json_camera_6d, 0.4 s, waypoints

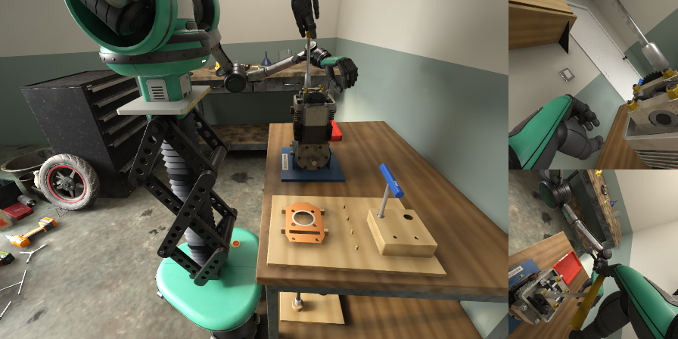R 164 -392 695, 48 76 44, -4 -48 87, 96, tips 23 -10 121, 23 117 119, 4 119 124, -15 130 111, -33 115 94. L 313 -292 848, 32 95 -4, -32 15 94, 16, tips 15 -31 124, 21 -62 125, 4 -62 125, -12 -63 122, -28 -65 109. Base. Camera 1242, -6 -86 -51
{"right": {"position": [0.164, -0.392, 0.695], "rotation": [-0.875, 0.439, 0.205, -0.038, -0.484, 0.874], "gripper": 0.096, "thumb": [0.023, -0.010, 0.121], "index": [0.023, 0.117, 0.119], "middle": [0.004, 0.119, 0.124], "ring": [-0.015, 0.130, 0.111], "little": [-0.033, 0.115, 0.094]}, "left": {"position": [0.313, -0.292, 0.848], "rotation": [-0.893, 0.286, -0.348, -0.318, 0.147, 0.937], "gripper": 0.016, "thumb": [0.015, -0.031, 0.124], "index": [0.021, -0.062, 0.125], "middle": [0.004, -0.062, 0.125], "ring": [-0.012, -0.063, 0.122], "little": [-0.028, -0.065, 0.109]}, "base": [0.000, 0.000, 0.000]}

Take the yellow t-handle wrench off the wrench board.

{"right": {"position": [0.165, -0.392, 0.696], "rotation": [-0.879, 0.440, 0.183, -0.065, -0.491, 0.868], "gripper": 0.096, "thumb": [0.022, 0.004, 0.123], "index": [0.023, 0.117, 0.119], "middle": [0.005, 0.103, 0.129], "ring": [-0.015, 0.130, 0.111], "little": [-0.034, 0.116, 0.094]}, "left": {"position": [0.313, -0.292, 0.849], "rotation": [-0.893, 0.287, -0.348, -0.318, 0.148, 0.937], "gripper": 0.016, "thumb": [0.015, -0.031, 0.124], "index": [0.021, -0.062, 0.125], "middle": [0.004, -0.062, 0.125], "ring": [-0.012, -0.062, 0.122], "little": [-0.028, -0.064, 0.109]}, "base": [0.000, 0.000, 0.000]}
